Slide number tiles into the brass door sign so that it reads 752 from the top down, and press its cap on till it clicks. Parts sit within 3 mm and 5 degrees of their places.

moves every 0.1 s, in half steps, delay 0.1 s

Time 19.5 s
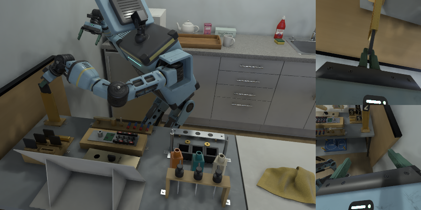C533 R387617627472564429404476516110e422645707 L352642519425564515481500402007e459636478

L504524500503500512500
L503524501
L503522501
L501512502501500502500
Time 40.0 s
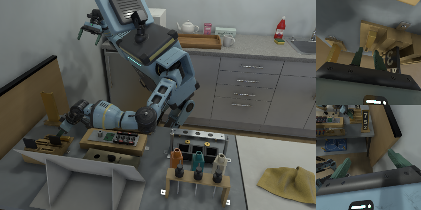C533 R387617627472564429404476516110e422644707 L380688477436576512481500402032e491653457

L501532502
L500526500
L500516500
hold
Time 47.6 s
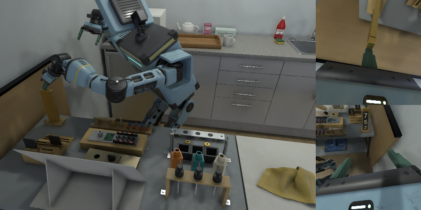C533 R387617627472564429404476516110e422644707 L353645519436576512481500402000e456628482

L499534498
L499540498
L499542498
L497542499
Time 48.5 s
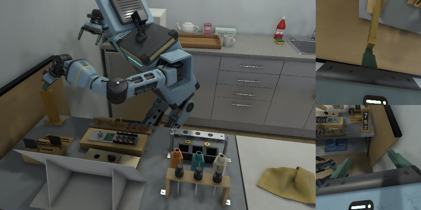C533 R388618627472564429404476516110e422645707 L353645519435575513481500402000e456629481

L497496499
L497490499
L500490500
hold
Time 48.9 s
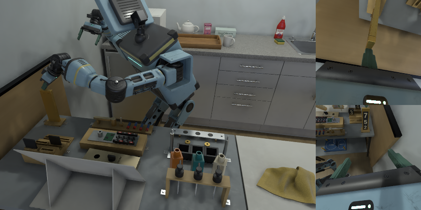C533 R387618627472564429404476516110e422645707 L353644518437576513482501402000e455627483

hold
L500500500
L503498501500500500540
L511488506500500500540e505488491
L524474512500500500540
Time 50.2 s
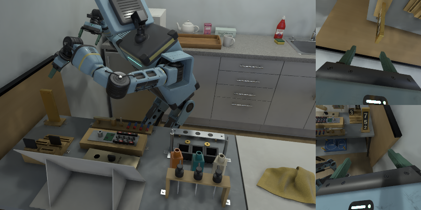C533 R387617627472564429404476516110e422645707 L369627527437576512482500402070e459619477

hold
hold
hold
hold
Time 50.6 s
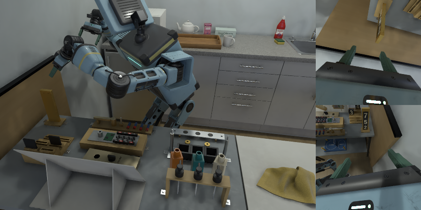C533 R387617627472564429404476516110e422645707 L370626527437576512482500402070e459618477

hold
hold
hold
hold
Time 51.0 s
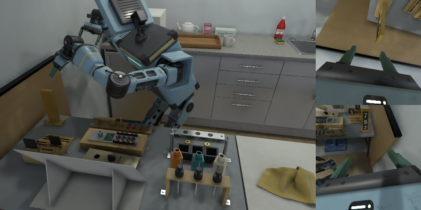C533 R387617627472564429404476516110e422645707 L370626527437576512482500402070e459619477

hold
hold
hold
hold
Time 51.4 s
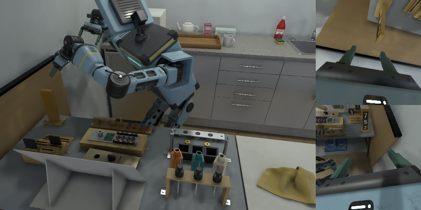C533 R387617627472564429404476516110e422645707 L370626527437576512482500402070e459619477

done
